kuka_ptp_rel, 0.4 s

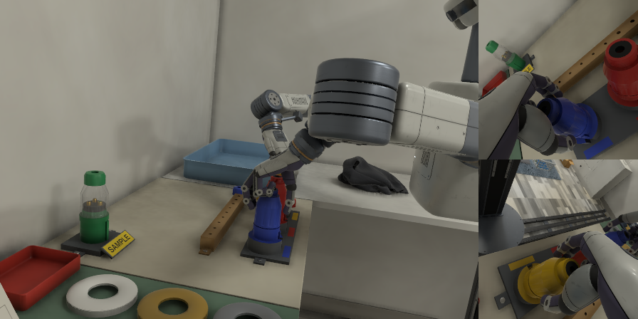R joints 86 48 -87 101 123 -80 -77, 447 -145 888, 1 0 -100, -59 81 0, 61, tips 14 8 124, 24 85 126, 6 84 125, -10 40 66, -21 39 59. L joints 101 41 -105 133 53 -78 93, 450 94 889, -1 -1 -100, -99 11 1, 62, tips 15 -8 124, 24 -85 126, 6 -85 126, -10 -40 66, -21 -39 59. Torso joints 600. Camera 374 938 1171, 17 -96 -21, -98 -20 9

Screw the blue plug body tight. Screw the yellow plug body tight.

R: PTP_REL {A1 -0.04, A2 -8.85, A3 -0.36, A4 -6.64, A5 -1.01, A6 -16.25, A7 -22.24}
R: GRIP(51.5)
R: SET_thumb({thumb_x 1.2, thumb_y 2.8, thumb_z 0.0})
R: SET_index({index_x 0.0, index_y -6.5, index_z 0.0})
R: SET_middle({middle_x 0.0, middle_y -6.2, middle_z 0.1})
L: PTP_REL {A1 -2.29, A2 -10.55, A3 2.24, A4 -5.59, A5 7.77, A6 -19.63, A7 28.40}
L: GRIP(51.1)
L: SET_thumb({thumb_x 0.0, thumb_y -3.4, thumb_z 0.0})
L: SET_index({index_x 0.0, index_y 6.2, index_z 0.0})
L: SET_middle({middle_x 0.0, middle_y 7.0, middle_z 0.0})
SET_torso({t1 4.5})
